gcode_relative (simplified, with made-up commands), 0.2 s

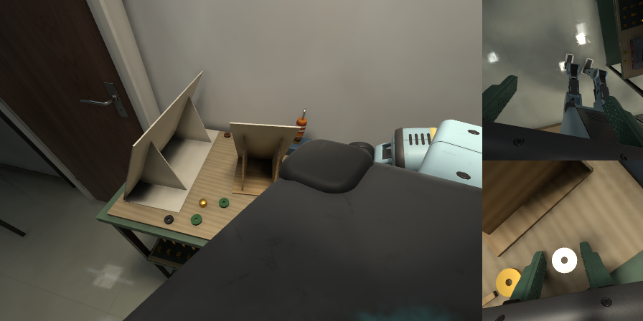R 258 -500 28, 54 5 -84, 11 -99 1, 44. L 260 240 388, 0 0 -100, 0 -100 0, 110. Base. Head -46 46. Camera 115 -58 556, 49 -50 -71, -72 -70 0

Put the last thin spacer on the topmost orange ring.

T1 G91 G1 X0.7 Y-0.4 Z-0.4 A0.4 B0.3 C0.1 S26.0
